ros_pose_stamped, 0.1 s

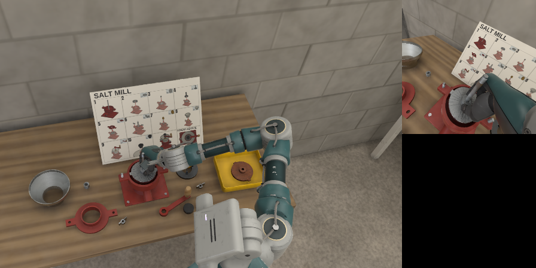R 568 -107 890, 8 28 -96, 98 -18 3, 10, tips 16 29 124, 15 65 126, 6 45 63, -10 43 56, -22 42 51. Base. Camera -87 302 2153, 42 -43 -80, -61 -78 10
pose: {position: {x: 0.5684, y: -0.1074, z: 0.8905}, orientation: {x: -0.758, y: -0.636, z: -0.121, w: 0.080}}
gripper: {position: 0.0104}
thumb: {thumb_x: 0.0161, thumb_y: 0.0294, thumb_z: 0.1242}
index: {index_x: 0.0151, index_y: 0.0646, index_z: 0.1257}
middle: {middle_x: 0.0065, middle_y: 0.0451, middle_z: 0.0627}
ring: {ring_x: -0.0099, ring_y: 0.0430, ring_z: 0.0558}
little: {little_x: -0.0217, little_y: 0.0415, little_z: 0.0510}
base: {forward: 0.0000, left: 0.0000, turn_left: 0.000}

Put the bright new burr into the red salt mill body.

pose: {position: {x: 0.5681, y: -0.1080, z: 0.8789}, orientation: {x: -0.758, y: -0.636, z: -0.122, w: 0.079}}
gripper: {position: 0.0000}
thumb: {thumb_x: 0.0203, thumb_y: 0.0675, thumb_z: 0.1061}
index: {index_x: 0.0232, index_y: 0.0245, index_z: 0.1047}
middle: {middle_x: 0.0064, middle_y: 0.0452, middle_z: 0.0628}
ring: {ring_x: -0.0100, ring_y: 0.0432, ring_z: 0.0556}
little: {little_x: -0.0211, little_y: 0.0408, little_z: 0.0510}
base: {forward: -0.0001, left: -0.0002, turn_left: 0.000}
